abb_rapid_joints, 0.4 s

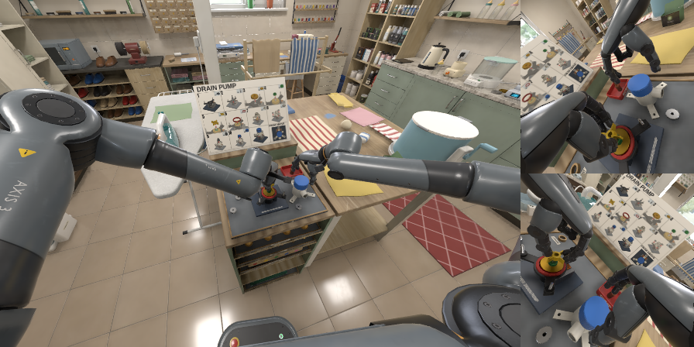R joints 56 82 -73 116 62 -37 35, 588 -233 127, 0 1 -100, 90 44 0, 76, tips 17 1 124, 28 93 125, 6 93 125, -13 40 67. L joints 101 33 -113 104 48 -43 96, 560 -94 118, 0 0 -100, -92 40 0, 18, tips 16 -28 123, 25 -63 124, 6 -63 124, -14 -43 57. Torso joints 704. Base. Head -6 46. Camera 131 -9 620, 70 -8 -71, -11 -99 0
T_ROB_R: MoveAbsJ [55.9,81.7,-72.7,116.1,61.6,-37.3,34.6], vmax, fine, tool0;
T_ROB_R: g_MoveTo 75.7;
T_ROB_R: Set_thumb [16.6,0.8,123.8];
T_ROB_R: Set_index [27.8,92.9,124.9];
T_ROB_R: Set_middle [5.6,93.1,124.7];
T_ROB_R: Set_ring [-13.1,40.4,66.8];
T_ROB_L: MoveAbsJ [101.0,32.8,-113.1,104.2,47.5,-43.3,96.4], vmax, fine, tool0;
T_ROB_L: g_MoveTo 18.0;
T_ROB_L: Set_thumb [16.4,-28.2,122.9];
T_ROB_L: Set_index [24.9,-62.8,124.3];
T_ROB_L: Set_middle [5.6,-62.6,124.2];
T_ROB_L: Set_ring [-13.6,-43.1,56.6];
Set_torso [703.7];
Set_base [0.0,0.0,0.0];
Set_head [-6.4,45.5];

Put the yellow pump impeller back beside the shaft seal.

T_ROB_R: g_MoveTo 75.6;
T_ROB_R: Set_thumb [16.8,0.9,123.9];
T_ROB_R: Set_index [27.3,92.4,124.8];
T_ROB_R: Set_middle [5.6,93.5,124.7];
T_ROB_R: Set_ring [-13.3,40.0,66.1];
T_ROB_L: MoveAbsJ [100.4,32.5,-113.2,103.7,46.9,-43.2,96.6], vmax, fine, tool0;
T_ROB_L: g_MoveTo 3.1;
T_ROB_L: Set_thumb [17.8,-40.1,119.9];
T_ROB_L: Set_index [24.5,-57.4,122.9];
T_ROB_L: Set_middle [5.6,-57.8,122.4];
T_ROB_L: Set_ring [-13.5,-43.2,56.6];
Set_head [-6.5,45.5];
